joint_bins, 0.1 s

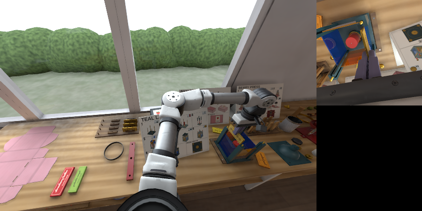R joints 12 99 88 87 81 93 81, 552 -470 207, -1 0 -100, 1 100 0, 2. Torso joints 672. Base. Head -7 39. Camera 255 -10 675, 77 -9 -63, -12 -99 0

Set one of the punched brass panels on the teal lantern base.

128 128 128 128 128 128 128 0 128 128 128 128 128 128
